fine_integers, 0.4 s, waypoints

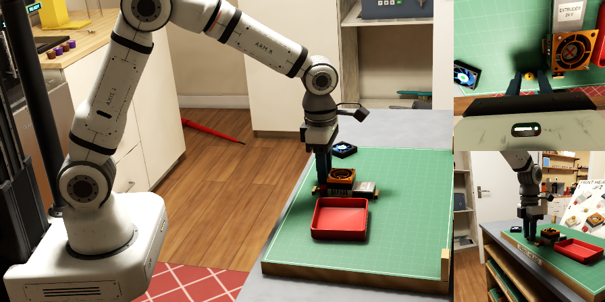R 569 70 45, 0 0 -100, -26 -96 0, 34. Camera 549 -1164 685, -14 90 -42, 99 9 -12
56882,6992,4543,31119,-4171,-20,3391

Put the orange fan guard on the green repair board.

57521,5421,10375,31115,-4172,2,6571
